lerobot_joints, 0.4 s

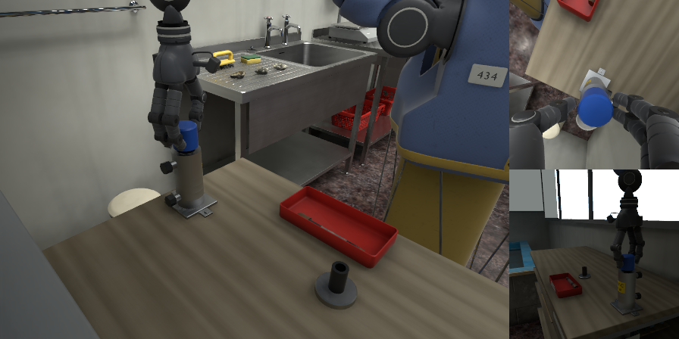R joints 4 120 -7 121 -71 24 119, 500 -617 187, 0 2 -100, 100 6 0, 64, tips 0 -44 176, 15 43 178, -15 42 178. Torso joints 608. Base. Camera 1025 -231 474, -79 -34 -51, -41 91 2
{"j1.pos": 3.8, "j2.pos": 119.9, "j3.pos": -7.1, "j4.pos": 121.3, "j5.pos": -70.8, "j6.pos": 24.3, "j7.pos": 119.0, "grip.pos": 42, "thumb_x.pos": 0.0, "thumb_y.pos": -43.7, "thumb_z.pos": 176.5, "index_x.pos": 15.2, "index_y.pos": 42.6, "index_z.pos": 178.2, "middle_x.pos": -15.2, "middle_y.pos": 42.3, "middle_z.pos": 177.9, "t1.pos": 608.3, "forward.pos": 0.0, "left.pos": 0.0, "turn_left.pos": 0.0}

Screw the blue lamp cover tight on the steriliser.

{"j1.pos": 4.1, "j2.pos": 122.1, "j3.pos": -7.7, "j4.pos": 121.1, "j5.pos": -69.4, "j6.pos": 26.2, "j7.pos": 118.0, "grip.pos": 45, "thumb_x.pos": 0.0, "thumb_y.pos": -45.9, "thumb_z.pos": 176.4, "index_x.pos": 15.2, "index_y.pos": 44.4, "index_z.pos": 178.2, "middle_x.pos": -15.2, "middle_y.pos": 45.1, "middle_z.pos": 177.9, "t1.pos": 607.3, "forward.pos": 0.0, "left.pos": 0.0, "turn_left.pos": 0.0}
